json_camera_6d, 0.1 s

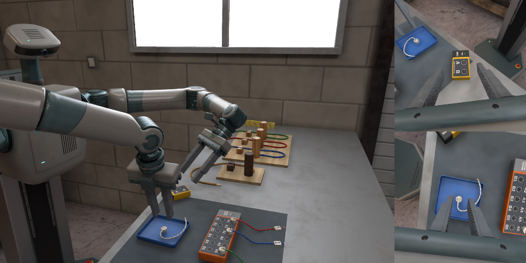R -95 225 841, 10 84 53, 94 9 -32, 32. L -28 147 1048, -62 77 -12, -53 -30 79, 74. Camera 550, -2 -95 -32
{"right": {"position": [-0.095, 0.225, 0.841], "rotation": [0.314, -0.535, 0.784, 0.944, 0.088, -0.318], "gripper": 0.032}, "left": {"position": [-0.028, 0.147, 1.048], "rotation": [-0.574, -0.555, -0.602, -0.533, -0.305, 0.789], "gripper": 0.074}}

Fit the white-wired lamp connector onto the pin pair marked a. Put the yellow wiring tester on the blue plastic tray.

{"right": {"position": [-0.095, 0.231, 0.850], "rotation": [0.361, -0.536, 0.763, 0.925, 0.104, -0.364], "gripper": 0.032}, "left": {"position": [-0.034, 0.156, 1.046], "rotation": [-0.608, -0.601, -0.519, -0.449, -0.279, 0.849], "gripper": 0.074}}
